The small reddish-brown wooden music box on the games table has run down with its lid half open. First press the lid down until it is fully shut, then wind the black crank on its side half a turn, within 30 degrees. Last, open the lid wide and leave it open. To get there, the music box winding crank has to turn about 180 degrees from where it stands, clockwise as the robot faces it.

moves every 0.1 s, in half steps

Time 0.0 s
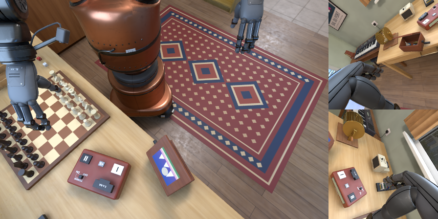C563 R427588298501600500499500400080t513490603i518589604m503590605r489590602e420503389 L544584349500600499501501600080t513510603i518411604m503411605r489410602e521491428

R503500503 L503506503
Lt506497501i500497499m500499500
Lt531478501i501492497m500492499r500497499
L505506504t549452489i503479488m500481496r499489496
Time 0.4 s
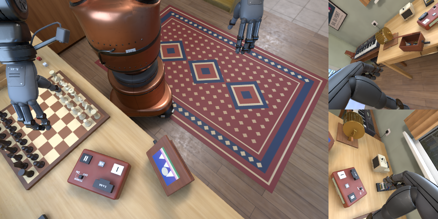C563 R427588298501600500499500400080t513490603i518589604m503590605r489590602e420503389 L544584349500600499501501600080t530501605i518407603m503406605r489408602e521491428

Lt544430472i504473481m500470487r497477487
Lt512423460i504476481m500471483r496474483
Lt490444467i502486486m500483489
Lt482469482i501495494m500492493
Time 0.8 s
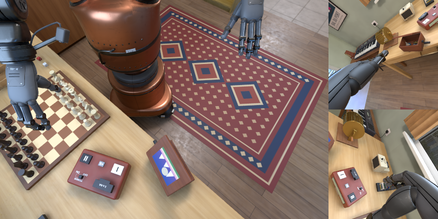C563 R427588298501600500499500400080t513490603i518589604m503590605r489590602e420503389 L544584349500600499501501600030t557421566i522381584m503375590r486382585e521491428

Lt487489495m500495496r499495495
Li500500499m500496496
Rm500499500 Lt495498500i500500499r500498498
Ri498500500m500484499r500491501 Lm500499498
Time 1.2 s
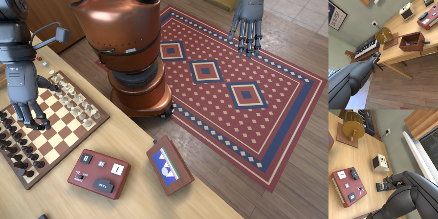C563 R427588298501600500499500400080t513490603i518589604m503589605r489590602e420503389 L544584349500600499501501600023t548414564i522383586m503372588r485378582e521491428

Ri496500500m500463488r500464495 Lt498499500i501496496m500499498
Ri496500500m501452468r502446473 Lt500499499
Ri497500500m502463463r502455456
Rm502482471r502478459 Li500498497
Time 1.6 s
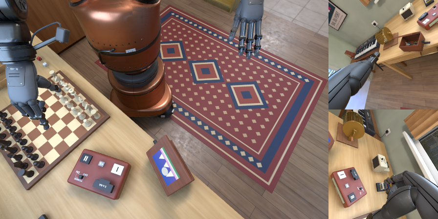C563 R427588298501600500499500400061t513490603i514589604m505539573r491534570e420503389 L544584349500600499501501600024t547413563i523380583m503373589r485378582e521491428

Rm501495487r501496477 Li500500499
Rm500498494 Lt501500499
Rm500500496r500500497 Li500500499
R503506503 L503510503t499500500i500500499
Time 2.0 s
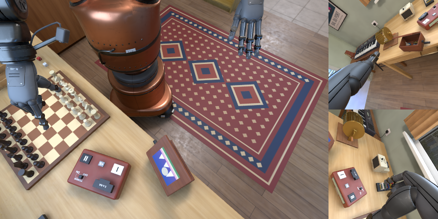C563 R427588298501600500499500400060t513489603i513589604m505536563r492534556e420503389 L544584349500600499501501600022t548413562i522383586m503373589r485378582e521491428

R503518503e486520491 L503522503t499500500e498516499
R504534501e484538492 L503538503i500496496e497532501
R504546501e485548490 L505552504e498542499
R501552503e486548486 L505560504e500544494
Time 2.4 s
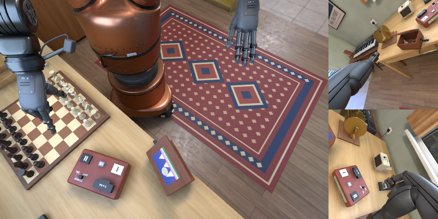C563 R427596298501600500499500400061t513489603i513589604m505537563r491534555e420509389 L544592349500600499501501600023t546413562i522381584m503373589r485378582e521498427

R501548503e485546488 L502554505e500540496
R503540503e485542490 L502544505i500500499e496538500
R503538503e486542492 L503544503e496538500
R503542503e486544491 L503548503e496540499
